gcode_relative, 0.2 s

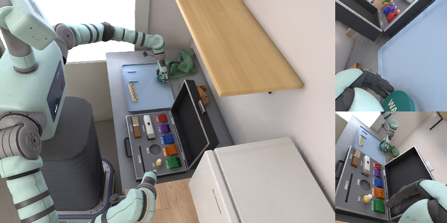R 420 -291 242, 3 10 -99, 35 93 11, 50, tips 13 8 105, 18 70 106, 3 71 105. L 499 435 29, 0 -1 -100, -47 88 -1, 66, tips 12 0 105, 18 -79 105, 4 -79 105. Base. Camera 381 -592 1061, 11 60 -79, 99 -3 12

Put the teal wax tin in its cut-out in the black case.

T1 G91 G1 X0.0 Y0.0 Z0.0 A0.0 B0.0 C0.0 S49.4
T2 G91 G1 X0.0 Y-1.9 Z0.1 A0.0 B0.0 C0.0 S65.4
